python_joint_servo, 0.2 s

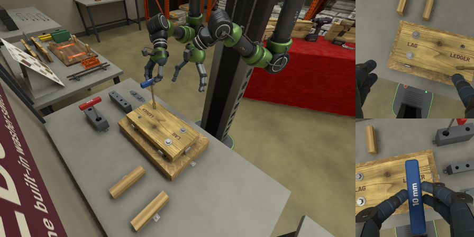R joints -10 -14 129 32 -80 101, 457 -113 1094, 45 -5 -89, -10 -99 0, 18, tips 0 -18 146, 12 17 147, -12 18 146. L joints -28 -15 139 16 -84 123, 399 63 1137, 40 13 -91, 18 -98 -6, 120, tips 0 69 145, 12 -68 147, -12 -68 147. Torso joints 812. Base. Camera 834 429 1525, -49 -47 -73, -71 71 2
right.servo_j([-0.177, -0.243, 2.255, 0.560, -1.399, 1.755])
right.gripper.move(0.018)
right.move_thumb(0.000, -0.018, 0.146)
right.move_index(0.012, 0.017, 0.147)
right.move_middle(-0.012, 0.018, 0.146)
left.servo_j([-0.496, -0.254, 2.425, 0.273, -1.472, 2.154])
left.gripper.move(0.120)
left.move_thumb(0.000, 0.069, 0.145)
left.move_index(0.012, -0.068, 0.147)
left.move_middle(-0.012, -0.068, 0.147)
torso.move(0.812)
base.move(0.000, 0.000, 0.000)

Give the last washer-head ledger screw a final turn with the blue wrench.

right.servo_j([-0.177, -0.241, 2.259, 0.559, -1.404, 1.759])
right.gripper.move(0.021)
right.move_thumb(0.000, -0.020, 0.145)
right.move_index(0.012, 0.020, 0.147)
right.move_middle(-0.012, 0.021, 0.146)
left.servo_j([-0.497, -0.252, 2.423, 0.272, -1.471, 2.155])
left.move_thumb(0.000, 0.070, 0.145)
